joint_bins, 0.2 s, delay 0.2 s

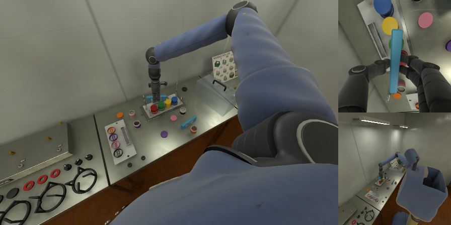R joints 98 44 -120 103 -62 -7 -9, 779 -309 187, 13 -3 -99, -90 41 -13, 16, tips 0 -19 176, 15 19 178, -15 19 178. Torso joints 928. Base. Head -30 52. Camera 123 -46 886, 53 -31 -79, -50 -86 0

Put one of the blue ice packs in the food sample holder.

124 127 121 111 143 134 90 2 128 128 128 128 128 128 128 128 128 127 128 128 128 128 128
